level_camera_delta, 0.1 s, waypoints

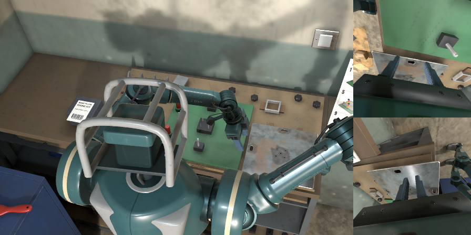R 358 1188 772, -16 94 30, -31 24 -92, 18. L 136 1193 896, 27 96 -8, 31 0 95, 64. Base. Camera 1280, -7 76 65, 100 9 0

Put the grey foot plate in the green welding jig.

R554508542476495511500 L504502500499497499500 B500500500
